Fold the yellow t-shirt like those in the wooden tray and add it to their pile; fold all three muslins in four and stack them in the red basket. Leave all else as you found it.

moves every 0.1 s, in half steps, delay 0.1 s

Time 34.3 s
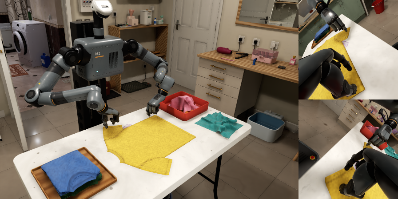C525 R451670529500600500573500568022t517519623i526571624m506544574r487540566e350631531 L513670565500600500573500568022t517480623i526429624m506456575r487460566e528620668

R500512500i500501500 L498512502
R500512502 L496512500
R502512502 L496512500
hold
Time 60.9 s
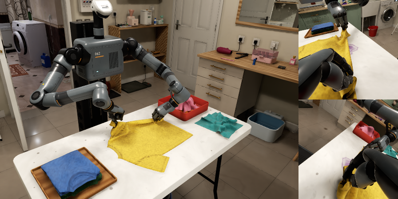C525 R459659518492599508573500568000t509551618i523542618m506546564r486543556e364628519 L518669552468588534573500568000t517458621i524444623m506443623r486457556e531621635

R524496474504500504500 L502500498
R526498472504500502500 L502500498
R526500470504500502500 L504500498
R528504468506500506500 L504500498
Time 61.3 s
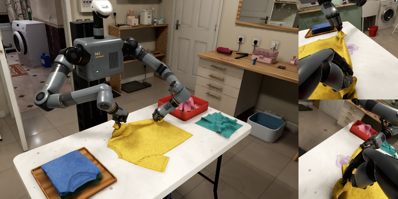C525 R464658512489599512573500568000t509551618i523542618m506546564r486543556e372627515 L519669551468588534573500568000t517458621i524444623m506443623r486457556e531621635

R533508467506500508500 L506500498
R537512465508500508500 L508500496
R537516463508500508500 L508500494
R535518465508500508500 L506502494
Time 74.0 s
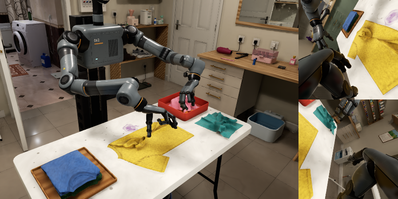C525 R518630457532588466592480535096t517487622i529606623m506607625r487540566e408600510 L559630518523594475573500568050t516486624i527420625m506420624r487460567e535591626

R486514516508518500500t500505502m500497500 L484518520494476506500i500502500
R482518520510520502500t500507502i500499500m500499500 L480522528492472506500t501495500m500502500r500500499
R484518520510522502500t500516503i500496501m500496500r500500499 L478520526492472508500t500498500i500502500r500500499
R484520518510522502500t500502501i500495501m500496500r500500501 L480524526492472508500t500496500i500502500m500502500
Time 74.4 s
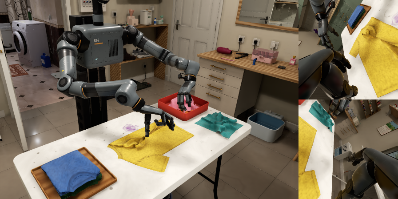C525 R515633460527591467595480522096t517492623i529604624m506605625r487540566e404604511 L555633522524594475561506579046t517484624i526421625m506421624r487460567e535595634

R484520516510520502500t500501500i499494501m500496500 L480524524492472508500t500501500i500501500m500500501r500500501
R484520516508520502500t500498499m500495500r500500501 L480524524492472508500i500501500m500501500r500500501
R484520518508522502500t500505501m500498500r500500499 L480522524492472508500t501500500
R482518518510522502500t501517503i500494502m500493501r500500497 L480522526492472506500t500499500i500501500
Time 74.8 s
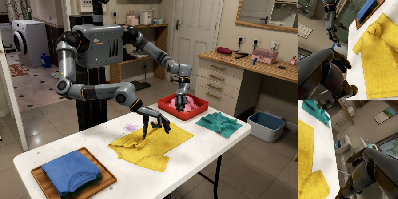C525 R512637463521593470598480505087t517495624i528597625m506599625r487540567e401609515 L551638527523594474542514590045t517484624i526423625m506422625r487460567e531602645

R482518518510520500500t500499500i500497500m500496500r500501500 L480522524492474506500t500499500
R484518516510520500500t500500498i500498499m500496500r500500501 L480524524492474508500t500496500i500503500m500502500r500500499
R484520516510522502500t500495497i500499498m500496499 L480524524492472508500t500499500i500502500r500500499
R484520518508522502500t500500498i500499499m500496499 L480522524492472506500t500496500i500502500m500502500
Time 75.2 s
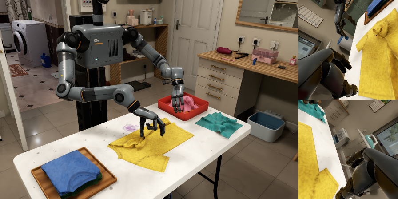C525 R508641467516595474597481488076t517501625i528594625m506594625r487540566e398614519 L547643533523594473522522595041t517481624i526424625m506424624r487460567e525610654

R482520518508520502500t500502499i500496500m500495500 L480522524494472506500t499500500r500500501
R482518518510520502500t500505500i499495500m500496500 L480524524494472508500m500501500r500500501
R484518516510522502500t500510500i500495500m500495500r500500499 L480524524492472508500
R484520516510522504500t501522499i499490500m500490499r500500497 L480522524492472506500t500499500i500501500m500501500
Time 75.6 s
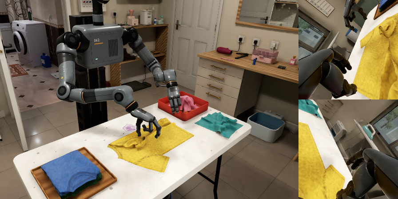C525 R504646471510597479595484472068t517504623i527589625m506588624r487540567e397619524 L543648538524593473500527596039t516481624i526426625m506425624r487460567e514619659

R484520516510520502500t500503500i500496500m500496500r500501500 L480522524492472506500i500502500m500502500
R482520516510520502500t500501500i500498500r500500501 L480522524492472506500t501495500i500502500r500500499
R482518516508522502500t500505500i500495500m500495500r500500499 L478524524494472506500t500498500
R482518516508522502500t500499500i500499500m500499500r500500501 L480522524494472508500t500496500i500502500m500502500
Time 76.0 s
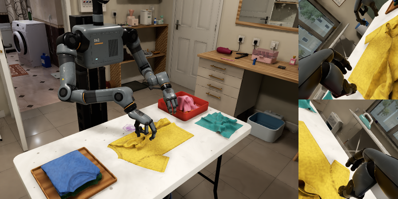C525 R500650474506599485589488456054t517513624i527584625m506583624r487540566e396622529 L538653543525593473479533592035t517478624i526427625m506427624r487460567e499627663

R484520518510520502500t500508500i500495500m500495500r500500499 L482522524492472508500t500501500i500501500m500499500
R482520516510520502500t499499500i500498500m500498500r500500502 L482522524492472506500m500501500r500500501
R482520516510522502500t500505500i500497500r500500501 L480524524494472506500t500500499m500500501
R482520516510522502500t501516497i499491499m500492499r500500498 L480524524494472506500t500499500i500501500m500502500e426508501
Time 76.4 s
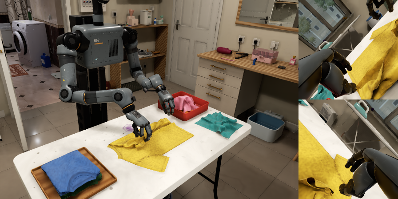C525 R496654478503600491581493442044t517518624i526579625m506578624r487540566e396626534 L534657548525593473458536583034t517478624i526429625m506428624r487460567e481633663

R484518516510520502500t500503500i500495500m500496500r500500501 L480524524492472506500m500502500e438502507
R484520518510520502500i500496500m500496500r500500501 L480522524492472508500t500496500i500502500m500502499r500500499e446498509
R484518516508520504500m500499501 L480522522494474508500t500499500i500501500m500501500e452496507
R490510510504512502500 L488514514496484504500e472498504
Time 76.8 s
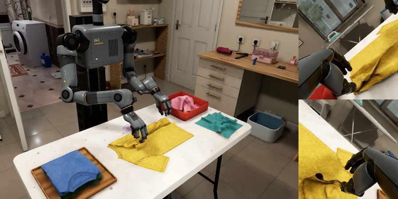C525 R492659482501600499571498429034t517523623i526573625m506573624r487540567e396628539 L530662553526593473440537570029t517476623i526430625m506430624r487460567e467634664

hold
Rt500499500 Lt500501500r500500501
hold
R500502500502500502500t500502500i500498500m500498500
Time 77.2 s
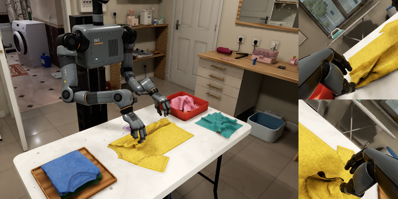C525 R491659483500600500568500427035t517521624i526573625m506572625r487540567e396629541 L529663555526593473436538567030t517476623i526430625m506430625r487460567e463633665

R504508498506500504500t500505500r500500499 L500504500
R508514496508500508500t500502500m500498500 L500510500498500498500e510498508
R508518496510500510500t500501500 L502512500m500501500e514498510
R508516498512500510500t501506499i500497500m500496499r500500499 L504512500498500498500e512498508
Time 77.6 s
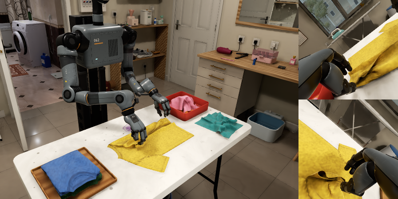C525 R492662482496600504568506427030t517524624i526571625m506570625r487540566e398628539 L529665555527592472437539567030t517476623i526430625m506430625r487460567e464633665

R506516498512500510500t500503500i500495500m500496500r500500501 L502512498496500498500t500495499i500502499m500502499r500500499e510498506
R504516496510500510500t500504499i500498499m500498499r500500501 L500512498t500499500i500501500m500501500e512498506
R502516498508500510500t500499500i500499500m500499500 L500514498498500498500e512500506
R502516500508500506500t500502500i500499500m500499500 L502512498e512500504
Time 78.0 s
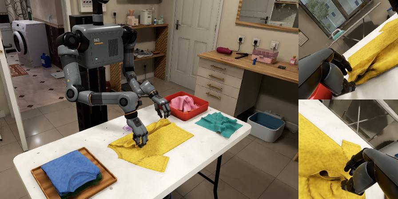C525 R493665482488599512567517428023t517528623i525567624m506567624r487540567e403626537 L529667554528591471437541566027t517474623i526431624m506431624r487460566e466633667

R500518500506500504500t501507498i500495499m500496499r500500497 L504514498r500500501
R498516500506500506500t500500501i500499500m500499500r500500499 L504512498498500498500
R500514500506500506500t500501500i500499500m500499500 L502510498
R500508500504500504500t499496501i500502501m500502501r500500502 L500508500m500499500
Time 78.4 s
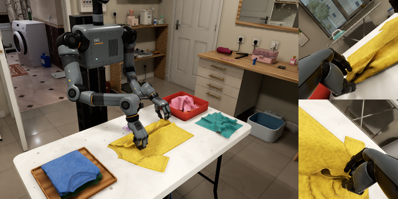C525 R493669482484597517566524429018t517531623i525565624m506565624r487540565e406625536 L530670554529591470437542566028t517475623i526431625m506431625r487460567e468633667

R500504500502500502500 L500504498
L500502500
hold
Rt500501500i500498500m500498500 Lt500498500i500502500m500503500
Rt500504499r500500499 Lt501496499m500502499r500500499
Rt500501500r500500499 Lt500498500m500502500
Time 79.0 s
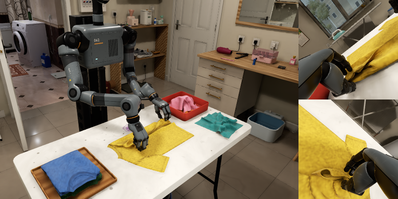C525 R493670482482597519566526429022t517528623i525566625m506566625r487540567e407624535 L530671553529591470437542566027t517475623i525431625m506431625r487460567e467633666

Rt500504499i500498499m500498499 Lt500496499i500502499m500502499
Rt500499501i500498500m500498500r500500501 Lt500500501i500502500m500501501
Rt501500500i500499500m500499500r500500501 Lt500500501i500501500m500501500
Rt501505499i500497499m500497499r500500499 Lt501495499i500503500m500502499r500500499
Rt501513497i499494499m500494498r500500497 Lt500499500i500501500m500501500r500500501
Rt501514496i499493498m500493497 Lt500493498i500503499m500504499r500500499
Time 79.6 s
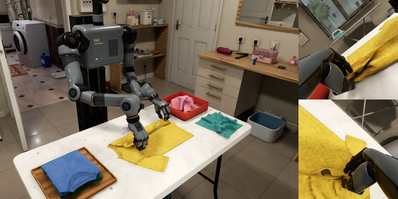C525 R493670482482597519566526429012t518533623i525562624m506562624r487540566e407624535 L530671553529591470437542566018t517470623i525436624m506435624r487460566e467633666

Rr500500497 Lt501489497i500505499m500506499r500500497
Rt500505498i500496499m500497499r500500497 Lt501486496i500506498m500507498r500500497
Rt500504499m500498500r500500497 Li500505499r500500497
Rt501504499r500500497 Li500504499m500504499r500500497
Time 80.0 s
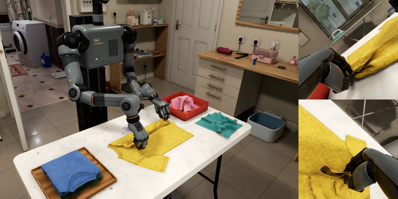C525 R493670482482597519566526429000t517542620i524558623m506556622r487540562e407624535 L530671553529591470437542566001t518459620i525441623m506441623r487460563e467633666

Rt501505499i500495499m500498500r500500497 Lt500496499
Rt501506498m500497500 Li500504499r500500497
Rr500501497 Lt501495499m500503499r500500497
Rt501507498i500494498m500497499 Li500504499
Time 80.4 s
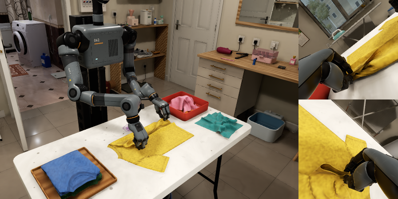C525 R493670482482597519566526429000t517542621i524557624m506555622r487540559e407624535 L530671553529591470437542566000t517458620i525442623m506443622r487460560e467633666

Rm500497499 Lt501495498i500505499m500503499r500499498
Rr500501499 Lt501494498m500503499
Rt501508497i499493498r500502499 Lr500499499
Rm500497499 Lm500503499r500499499
Lt501493498i500505499r500499499
Rm500496499 Lm500503499r500499499
Li500506498m500504499
Rt501509497 Lt501492497
R500496500 L500498500
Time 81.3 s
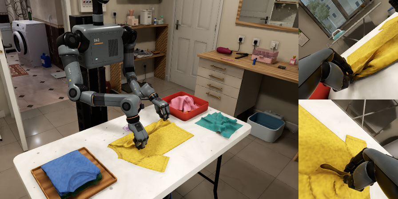C525 R493670482482597519566526429000t517542621i524556624m506553623r486543556e407624535 L530671553529591470437542566000t517458621i524442624m506444623r486457556e467633666

R494474506i499493498 L498490504
R486452512m500496498 L494484506502500502500
R482444516 L490480508504500504500
R480444518t501510496i499492497 L490480510506500504500
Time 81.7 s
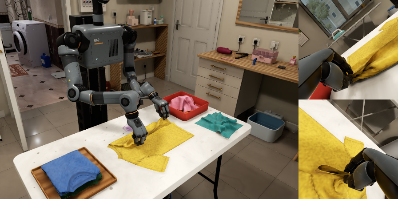C525 R491663484483597519566525429000t517541622i524556624m506553623r486543556e406624535 L529669554528591471437541566000t517458621i524443624m506445623r486457556e467633667

R478450520 L492484512506500504500
R476456524 L490486510504500504500
R474462526 L488488510504502504500
R474468528 L488492512504502504500
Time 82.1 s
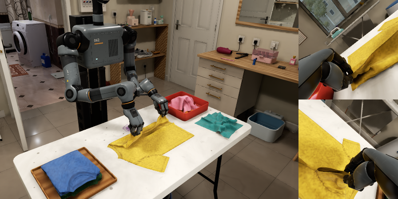C525 R486653489483597518566525429000t517541622i524556624m506553623r486543556e402626537 L527665557525593474436537567000t517458621i524443624m506445623r486457556e468632670

R472474530 L488496514504500504500
R467478535500500500500 L488496516
R461480539498500498500 L486496518502500502500
R457480543498500498500 L484496518502500502500
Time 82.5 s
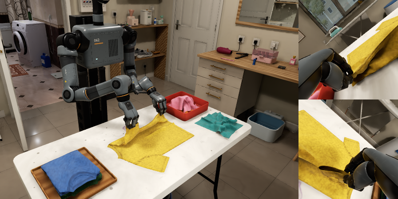C525 R479647496483597518566524429000t517541622i524556624m506553623r486543556e398628540 L524664560523594476435534568000t517458621i524443624m506445623r486457556e468631672

R455482545498500498500 L484498518
R457486545 L484498518502500502500
R457490543498500500500 L484500518
R461494543498500498500 L486500516502500502500
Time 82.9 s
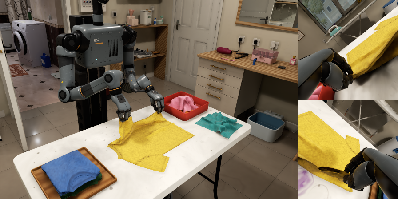C525 R470644505485598516566522428000t517541622i524556624m506553623r486543556e389632547 L521664564522595477435532569000t517458621i524443624m506445623r486457556e465630676

R463500539 L486500516
R465504535 L488502516502500502500e498494514
R467508533500498500500 L488506514504500502500e498494514
R469512534 L488508512e494494512
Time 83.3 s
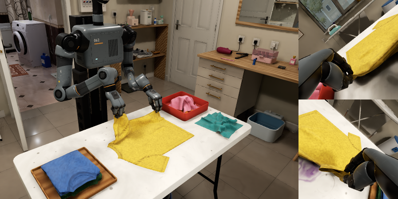C525 R462644513486598515567520428000t517541622i524556624m506553623r486543556e380633554 L518664567521595478434530569000t517458621i524443624m506445623r486457556e463628679

R472516532498500498500 L488510512502500502500
R472520532 L488512514502500502500
R472524530 L490514514502500502500
R474528528 L490516512502500502500
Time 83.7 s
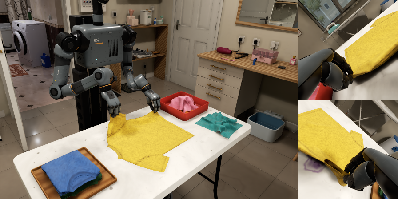C525 R456648520487598513567518428000t517541622i524556624m506553623r486543556e371633561 L515667570520596480434528570000t517458621i524443624m506445623r486457556e462627681

R476532528500500500500 L490516510502500502500
R478532526 L490516510502500502500
R486520516500500498500
hold
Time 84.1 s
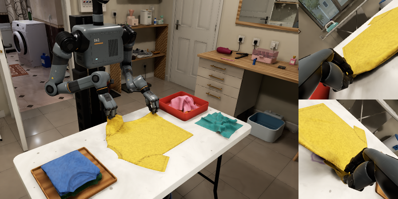C525 R451654526487598513567518428000t517541622i524556624m506553623r486543556e362631568 L513670572518597481434526570000t517458621i524443624m506445623r486457556e460626683

R500502500
hold
L500500500
hold
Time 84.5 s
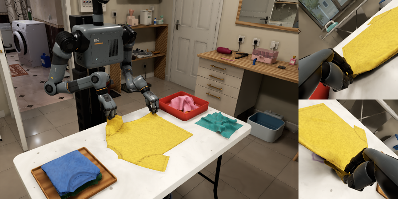C525 R451655526488598513567518428000t517541622i524556624m506553623r486543556e360630569 L513670572518597481434526570000t517458621i524443624m506445623r486457556e460626683

hold
hold
R506490494 L506494496504500504500
R512480488500500502500 L510486490510500508500
R518478482502500504500 L514484486512500510500
